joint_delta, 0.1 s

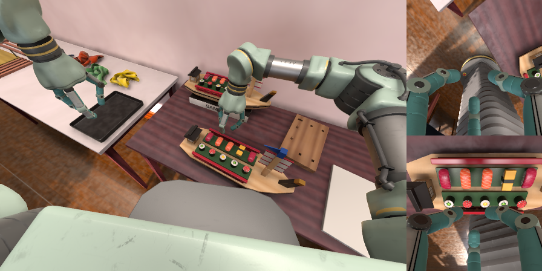R joints 91 18 -94 91 -110 103 3, 471 -25 219, -18 8 -98, -79 -60 9, 37, tips 0 -27 147, 23 13 147, -23 13 147. L joints 116 73 -95 118 -121 131 -25, 372 385 358, 0 0 -100, 92 -40 0, 46, tips 0 31 146, 27 -16 147, -27 -16 147. Torso joints 436. Base. Camera 99 12 662, 58 8 -81, 14 -99 0

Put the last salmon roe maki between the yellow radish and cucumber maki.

done
